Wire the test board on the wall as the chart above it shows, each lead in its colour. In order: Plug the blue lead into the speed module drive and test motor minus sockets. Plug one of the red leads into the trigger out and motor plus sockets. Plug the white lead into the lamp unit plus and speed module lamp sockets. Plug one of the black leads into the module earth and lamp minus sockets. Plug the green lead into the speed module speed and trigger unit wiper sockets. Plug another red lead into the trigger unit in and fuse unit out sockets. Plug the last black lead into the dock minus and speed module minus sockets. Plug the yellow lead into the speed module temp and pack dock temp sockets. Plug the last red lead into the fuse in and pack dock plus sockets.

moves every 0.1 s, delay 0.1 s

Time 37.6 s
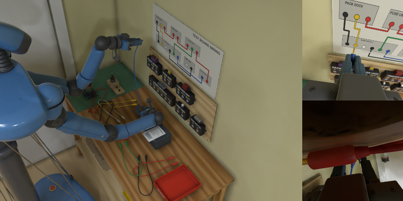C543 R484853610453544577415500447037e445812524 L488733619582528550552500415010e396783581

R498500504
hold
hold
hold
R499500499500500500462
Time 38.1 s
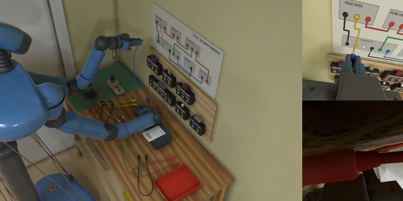C543 R482854613453544577415500448037e444812525 L488733619582528550552500415010e396783581

hold
hold
R500499500
hold
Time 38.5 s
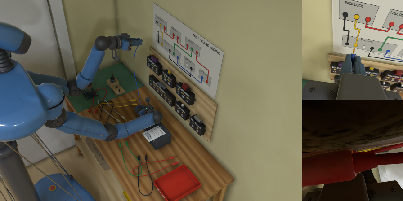C543 R482854613453544577415500448024e444812525 L488733619582528550552500415010e396783581

hold
hold
hold
R500494500
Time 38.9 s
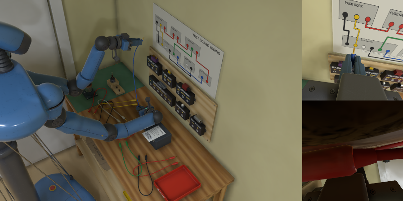C543 R482854613453543577415500448010e444812525 L488733619582528550552500415010e396783581

R500483500
R500468501
R499457500499500500500
R500456500496499498500
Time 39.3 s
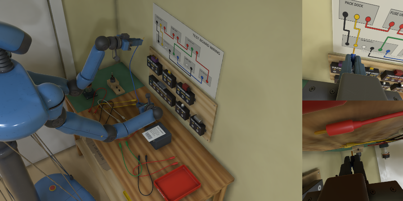C543 R482844613453544577415500448010e443813524 L489733619582528550552500415010e396783581

R502462501493498495500
R505474501489497492500
R506490501486496491500
R507501501485496490500
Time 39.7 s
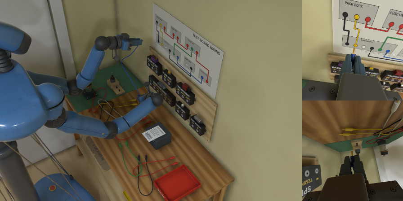C543 R484830613455558568416500445010e445811527 L488733619582528550552500415010e396783581

R507505501485496489500
R507505500485496489500
R507505500485497489500
R508505500486497488500
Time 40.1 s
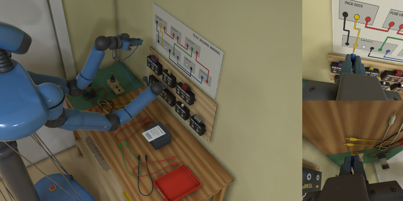C543 R486832613461576552420500441010e448804534 L489733619582528550552500415010e396783581

R508505500486496488500
R508504500486496488500
R507504500486496487500
R508504500486496487500
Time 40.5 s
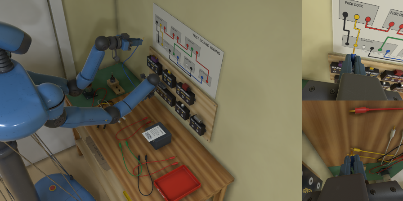C543 R491834613475592529423500436010e448797541 L489733619582528550552500415010e396783581

R509504500486497487500
R508503500486496487500
R508503500487496487500
R508502500488495487500
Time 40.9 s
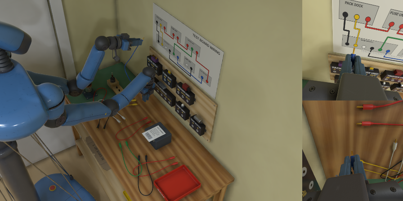C543 R494836613493599507427500431010e446791549 L488733619582528550552500415010e396783581

R507501499488492487500
R505500499489490488500
R504499499491489489500
R503499499492488489500
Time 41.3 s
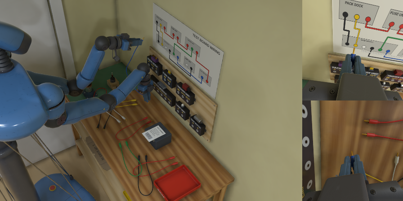C543 R497837613511599490437500423010e443787555 L488733619582528550552500415010e396783581

R503499498493487488500
R503498498493487488500
R503497498493487488500
R503495497494486488500
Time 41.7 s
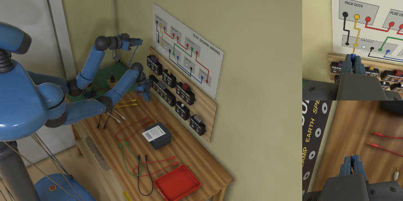C543 R499836612531594483453500412010e437791556 L488733619582528550552500415010e396783581

R503493495496486488500
R502491493497485489500
R502488491497484490500
R503484489498484491500 L497507500499500502500
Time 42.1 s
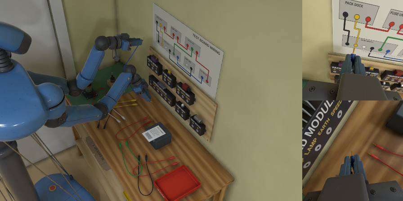C543 R500833610550586487474500403010e431801552 L488733619582528550552500415010e396783581

R503482487499484492500 L493520501497500505500
R502480485499483492500 L488535502494500508500
R501479484499483493500 L483546503492500512500
R501478484500483493500 L481553504491500514500
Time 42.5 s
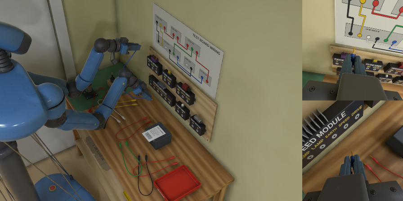C543 R501825604562579500500500400010e426811544 L485744619579539548552500415010e394786582

R502478484501482493500 L480554504491500514500
R501478484501482494500 L480554503491500514500
R501478484502483494500 L480553503491499515500
R500478485502483493500 L480553502491499515500
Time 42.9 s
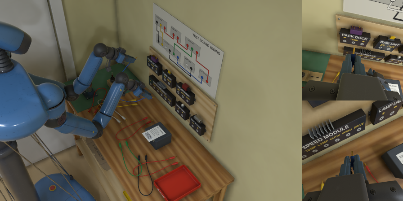C543 R501815597567572519527500404010e424819535 L476768621568560541552500415010e389795584

R500478485502483494500 L480554502491500514500
R500481487503485495500 L481549503492500513500
R500486491502489496500 L485539502493500511500
R500492494501493498500 L490525501495500507500
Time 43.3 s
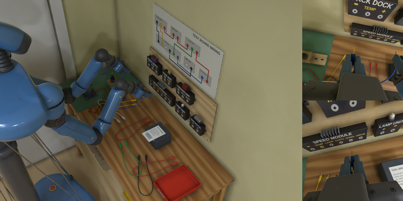C543 R501807591566566536547500412010e424823526 L469789622555576534552500415010e383801586

L495511501
hold
hold
hold
hold
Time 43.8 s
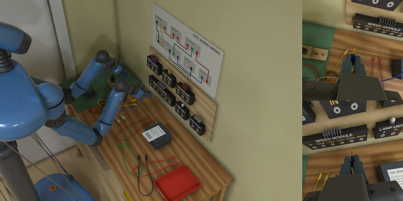C543 R501805590565564540553500415010e424824525 L466795623550581531552500415010e382803587

hold
hold
B501495492
B503487476
B504477459
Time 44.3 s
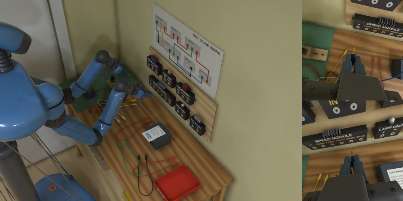C543 R502805588566564539552500414010e425824524 L467795622551581530552499414010e383803586

B506469447
B506465441
B506468444
B505474455
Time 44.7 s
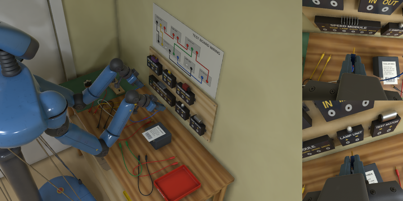C543 R522805556571565529538500408010e436824504 L493795594554581522538500408010e403803572

B503484471
B501495488
hold
hold
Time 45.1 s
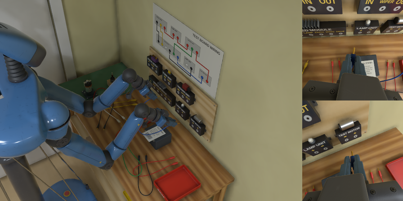C543 R532805532573565523529501404010e441824490 L507795573556581518529501404010e416803561

hold
hold
hold
hold
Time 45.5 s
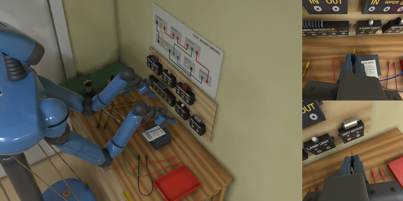C543 R531805535573564522529500404010e441824491 L505795576556581517529499404010e415803562

hold
hold
hold
hold
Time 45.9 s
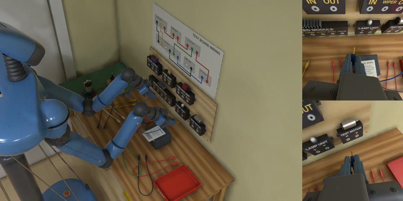C543 R531805534573564523529500404010e441824491 L506795575556581517529500404010e415803562

hold
R504511500500496499500 L501512503500497501500
R509523501500491498500 L502526507499494503500
R515534502501488498500 L503538510498492504500
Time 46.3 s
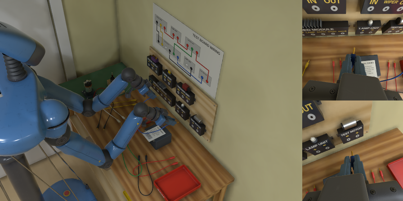C543 R532805534573564523530500405010e440824490 L506796575556581518530500405010e415804562

R520538504502487498500 L504545512498490505500
R525533509501488498500 L507547514498489505500
R529523514501491499500 L510543516498490504500
R529512516501495499500 L517533519498492503500
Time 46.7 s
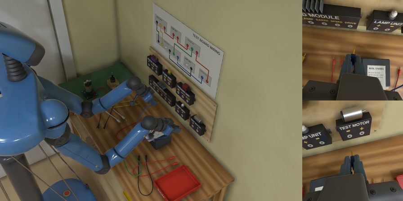C543 R541822536569562538548500412010e439826484 L508816581546586523544500410010e412806562

R524505515 L524521521499495502500
R514500509 L524509518
R505498504 L519502513500499500500
L511498506
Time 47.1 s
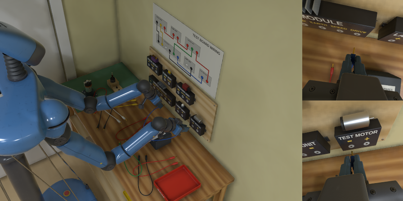C543 R551826542568561541552500415010e445822486 L518827589541588525552500414010e418800566

L503497501
hold
hold
R503500501 L503500502
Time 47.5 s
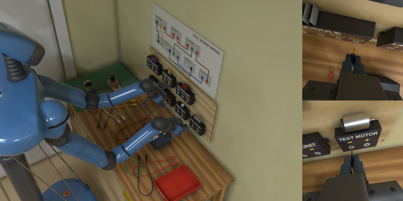C543 R551825542568561541552500415010e445822487 L520826590541588526552500415010e420796566

R506501503 L506500503
R506501503 L507499504
R505500503 L506499504
R505499503 L505499503
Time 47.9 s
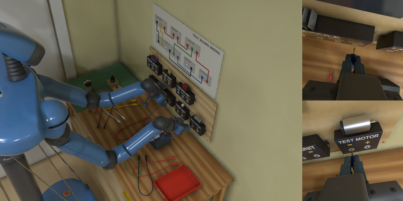C543 R553825543568561541552500415010e447821487 L522827591541588525552500415010e421794567

R504499503 L504499503
R504499503 L504500503
R504500503 L504499503500500499500
R504500502 L503499502
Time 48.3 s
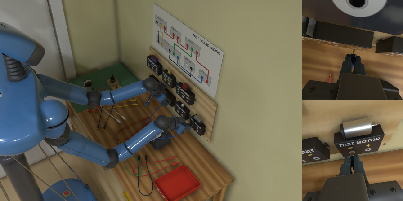C543 R555825544568561541552500415010e449820488 L524826593541588525552500415010e423791568

hold
hold
R506500503 L505500504
R509500505 L508500506
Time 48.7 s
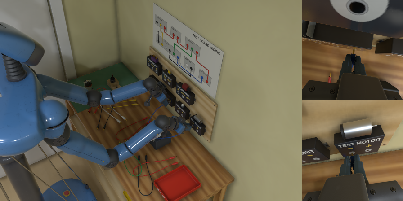C543 R555825544567561541552500415010e449820488 L525826593541588525552500415010e423791568

R511500507 L510500507
R512500507 L511500507
R515500509 L512500508
R517501510 L513501509
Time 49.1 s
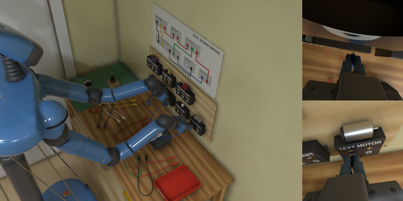C543 R556825545567563541552500415010e451818489 L526826594540588525552500415010e425786569

L513501508
hold
hold
R509501504 L506500504
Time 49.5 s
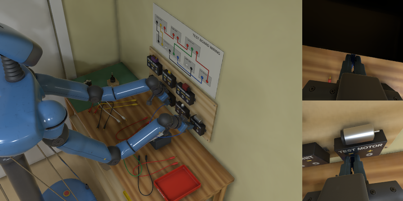C543 R558825546566563541552500415010e452817490 L527826594540588525552500415010e426784569

R505501502 L503500502
R502501500 L500500501
R499501499 L499500500
R499501499 L499500500
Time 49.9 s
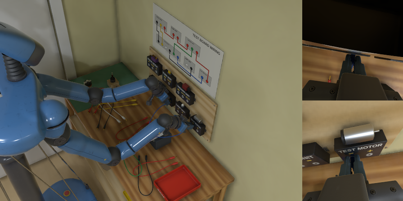C543 R558825546567562541552500415010e451818490 L527826594541588525552500415010e425788569

hold
hold
R499501499500500500510 L499500500500500501512
R499500499500500500506
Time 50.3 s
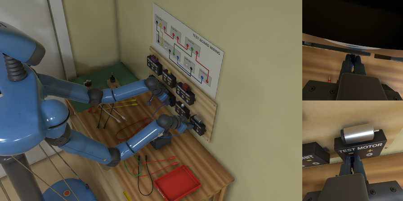C543 R558825546568561541552500415010e451819489 L527826594542587525552500415010e424789569

hold
L498500500500500500500
hold
R499499500
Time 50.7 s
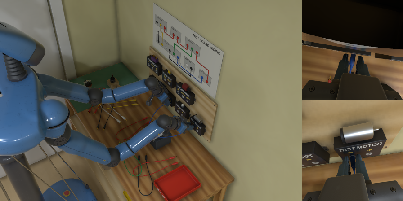C543 R557826545568561541552500415016e450819489 L527827594541587525552500415022e424789569

R497500499
R494502497
R492504495
R489507493
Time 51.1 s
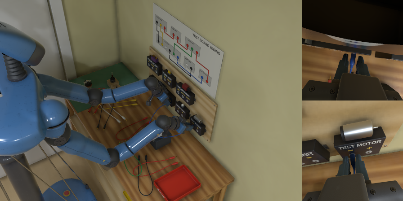C543 R556826545568561541552500415016e449820488 L527827594541587525552500415022e424789569

R489509494
R492509495
R495506497
hold
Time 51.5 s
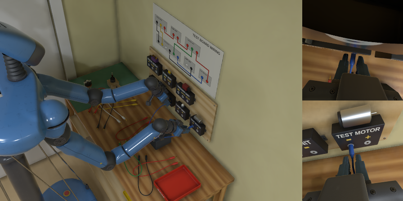C543 R552829542568561541552500415016e445823486 L527826594541587525552500415022e424789569

hold
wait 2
R499499500500500500484
hold
R500500500
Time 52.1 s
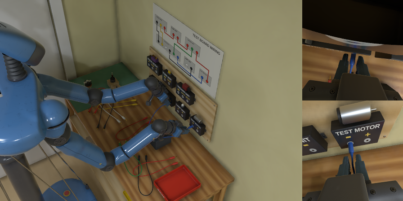C543 R551830542568561541552500415016e444823486 L527826594541587525552500415022e424789569

hold
hold
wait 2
R503500502
R505500503
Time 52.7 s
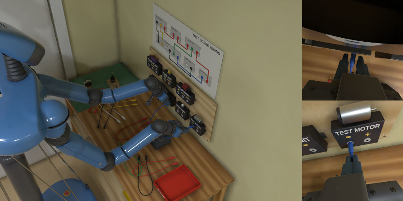C543 R551830542568561541552500415004e444823486 L527826594542587525552500415022e424789569

R508499505
R511499507
R514500508
R516500510
